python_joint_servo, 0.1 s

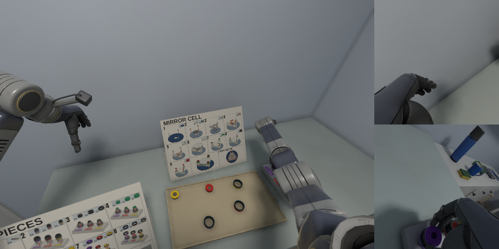R joints 35 63 -40 20 1 -94 115, 495 -567 65, -1 0 -100, -71 -70 1, 29, tips 14 23 124, 24 68 125, 6 68 125, -10 43 56, -22 42 51. L joints 39 77 -52 92 51 -98 34, 568 210 364, 0 0 -100, -100 0 0, 96, tips 15 12 123, 21 -106 124, 4 -106 125, -13 -107 122, -28 -104 102. Torso joints 684. Base. Camera 118 -20 717, 75 -19 -63, -24 -97 0
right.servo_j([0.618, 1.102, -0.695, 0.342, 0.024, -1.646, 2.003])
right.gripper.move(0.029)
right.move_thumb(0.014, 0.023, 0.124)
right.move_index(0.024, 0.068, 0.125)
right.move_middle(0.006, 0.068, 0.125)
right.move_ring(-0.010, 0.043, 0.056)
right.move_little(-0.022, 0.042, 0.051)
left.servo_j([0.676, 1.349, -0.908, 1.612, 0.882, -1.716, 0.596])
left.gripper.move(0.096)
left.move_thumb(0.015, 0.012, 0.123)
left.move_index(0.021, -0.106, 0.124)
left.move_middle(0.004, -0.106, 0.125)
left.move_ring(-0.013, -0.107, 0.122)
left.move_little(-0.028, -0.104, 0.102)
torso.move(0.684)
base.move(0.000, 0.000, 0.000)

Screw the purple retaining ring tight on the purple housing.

right.servo_j([0.611, 1.106, -0.692, 0.327, 0.027, -1.637, 2.008])
right.gripper.move(0.014)
right.move_thumb(0.016, 0.035, 0.122)
right.move_index(0.023, 0.061, 0.124)
right.move_middle(0.006, 0.062, 0.123)
right.move_ring(-0.010, 0.042, 0.057)
right.move_little(-0.021, 0.042, 0.051)
left.servo_j([0.674, 1.349, -0.908, 1.609, 0.882, -1.715, 0.595])
